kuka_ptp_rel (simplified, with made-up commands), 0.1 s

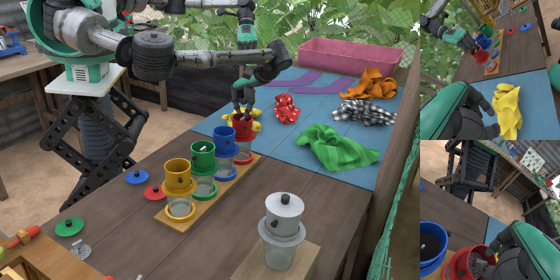R joints 82 33 -83 60 116 -98 -109, 506 -173 180, 0 0 -100, -73 68 0, 3, tips 15 34 124, 16 61 125, 7 43 74, -10 40 66, -21 39 59. L joints 73 52 -67 84 109 -77 -64, 508 196 220, 0 0 -100, 0 100 0, 5, tips 15 -32 124, 15 -61 125, 6 -44 74, -10 -40 66, -21 -39 60. Torso joints 298. Base. Camera 470 -1146 649, -6 86 -51, 100 6 -1

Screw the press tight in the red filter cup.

R: PTP_REL {A1 0.58, A2 -1.32, A3 -2.09, A4 -1.79, A5 0.40, A6 -0.77, A7 -3.76}
R: GRIP(2.9)
R: SET_thumb({thumb_x 0.0, thumb_y 1.1, thumb_z 0.0})
R: SET_index({index_x 0.2, index_y -1.2, index_z 0.0})
L: PTP_REL {A1 0.02, A2 -0.05, A3 -0.02, A4 -0.01, A5 -0.03, A6 0.00, A7 0.04}
L: GRIP(5.1)
